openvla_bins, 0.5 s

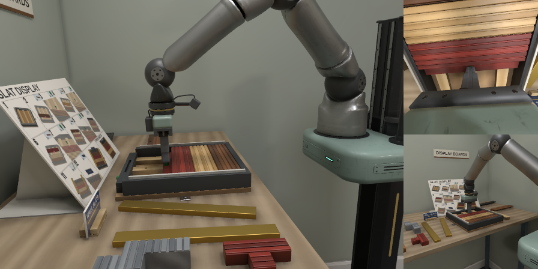R -98 62 812, 3 97 24, 10 23 -97, 0. Base. Camera 1150, -3 -97 -23

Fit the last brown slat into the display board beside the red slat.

118 89 166 146 77 99 48 128 128 128
